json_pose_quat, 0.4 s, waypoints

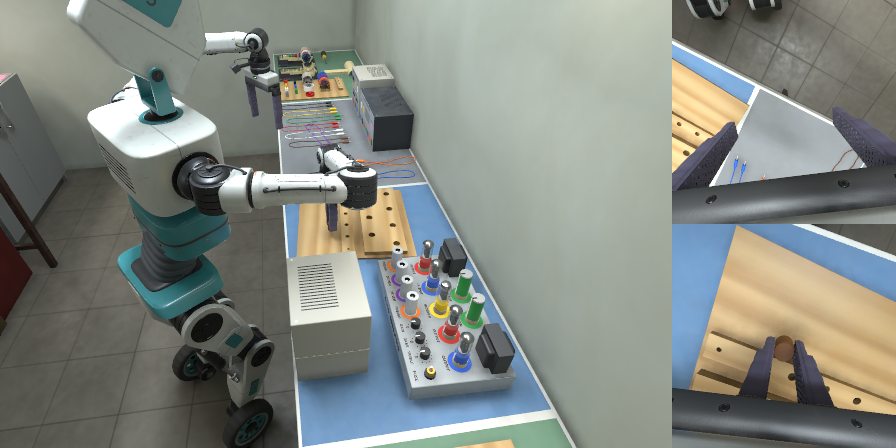R 433 -195 54, 1 1 -100, 46 89 1, 25. L 480 177 283, 0 0 -100, 0 100 0, 128. Base. Camera -259 -953 916, 52 56 -64, 72 -69 -1
{"right": {"position": [0.433, -0.195, 0.054], "rotation": [0.004, 0.235, 0.972, 0.004], "gripper": 0.025}, "left": {"position": [0.480, 0.177, 0.283], "rotation": [0.000, 0.000, 1.000, 0.000], "gripper": 0.128}, "base": [0.000, 0.000, 0.000]}

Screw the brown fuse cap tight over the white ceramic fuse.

{"right": {"position": [0.419, -0.246, 0.104], "rotation": [0.002, 0.148, 0.989, 0.001], "gripper": 0.000}}
